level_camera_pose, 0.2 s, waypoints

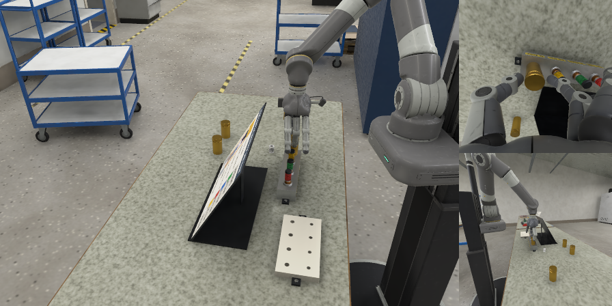R 225 737 1263, 0 100 -7, -8 -7 -99, 46, tips 0 -36 176, 30 125 157, 0 33 178, -30 124 157. Base. Camera 854, -1 54 84, 100 2 0
R556684566500600493492493401046t500500500i500500500m500500500r500500500 B500500500

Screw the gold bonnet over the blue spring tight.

R556684566500600493492493401037t500505500m500495500
